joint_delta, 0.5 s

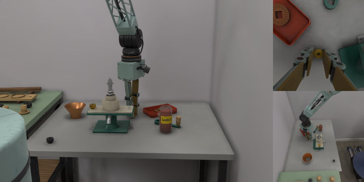R joints 62 67 74 0 38 -82, 479 -832 33, 0 0 -100, -34 94 0, 26. Torso joints 150. Base. Camera -550 45 512, 72 -64 -27, -66 -75 -1

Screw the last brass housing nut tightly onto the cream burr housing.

R500472515500512436474 B500500500
